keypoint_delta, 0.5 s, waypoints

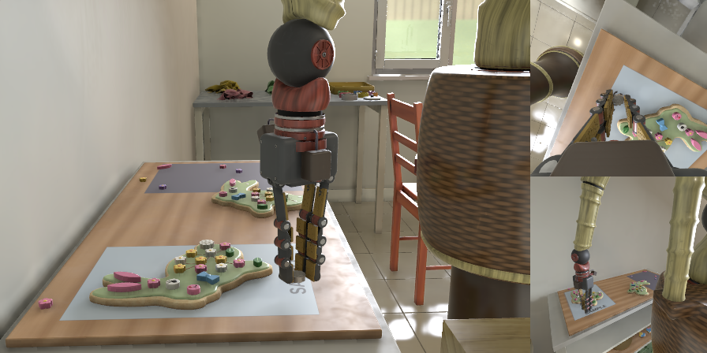R 41 302 686, -1 100 0, -85 -1 -53, 22. Base. Camera 353, 0 25 97, 100 1 0

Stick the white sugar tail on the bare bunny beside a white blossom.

R513478689493500503509500497 B500500500
